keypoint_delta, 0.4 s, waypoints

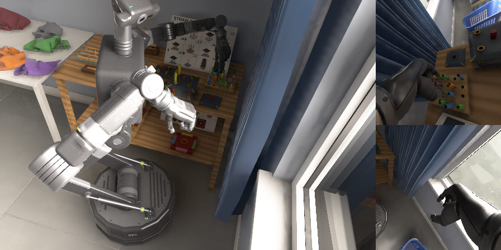R 27 629 622, 0 100 0, 98 0 21, 23, tips 15 20 125, 15 73 125, 7 44 74, -10 40 66, -22 39 59. L 244 847 1387, -1 100 -1, -26 1 97, 22, tips 15 -21 125, 15 -73 125, 6 -43 74, -10 -40 66, -21 -39 59. Base. Camera 1757, 6 70 71, 100 -8 0

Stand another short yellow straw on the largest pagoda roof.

R501500500499501499499501499t500500500i500500500m500500500r500500500l500500500 L542549513501499507503500498t500501500i500500500m500500500r500500499l499499499 B500500500
